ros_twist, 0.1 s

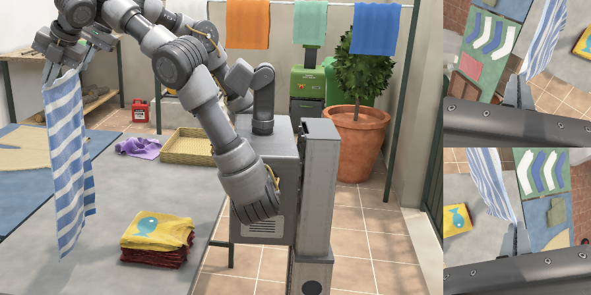R 591 -88 623, 47 15 -87, 88 -8 46, 3. L 591 174 639, 47 -16 -87, -88 -9 -46, 3. Base. Camera 100 1297 923, 5 -93 -37, -100 -6 1

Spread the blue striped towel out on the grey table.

right_twist: {linear: {x: 0.000, y: 0.000, z: 0.000}, angular: {x: 0.00, y: 0.00, z: 0.00}}
right_gripper: {position: 0.000}
left_twist: {linear: {x: 0.005, y: -0.003, z: 0.001}, angular: {x: -0.01, y: 0.00, z: -0.09}}
left_gripper: {position: 0.006}
cmd_vel: {linear: {x: -0.014, y: 0.000}, angular: {z: -0.35}}
